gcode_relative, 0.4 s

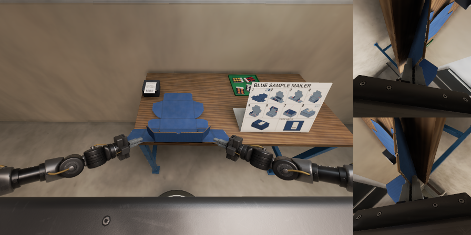R 425 -207 85, 58 71 -40, -57 1 -82, 2. L 428 192 84, 56 -72 -40, 57 -1 82, 2. Base. Head 0 54. Camera 124 0 711, 59 0 -81, 0 -100 0

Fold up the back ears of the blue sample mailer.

T1 G91 G1 X-14.9 Y0.3 Z-57.7 A-0.6 B-25.1 C0.2 S0.0
T2 G91 G1 X-14.3 Y0.8 Z-57.5 A0.1 B-25.2 C0.2 S0.0
